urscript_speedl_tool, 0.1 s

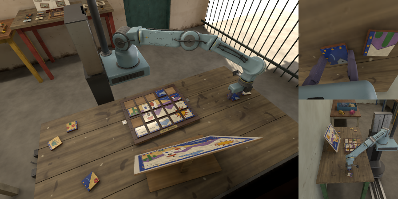R 478 641 587, -1 100 -1, 94 1 33, 51. Base. Camera 656, -3 75 66, 100 4 0

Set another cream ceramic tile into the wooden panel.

speedl(in_tool([-0.001, -0.002, -0.080, 0.00, 0.00, 0.00]), a=5)
rq_move(90)
set_base([0.000, 0.000, 0.00])
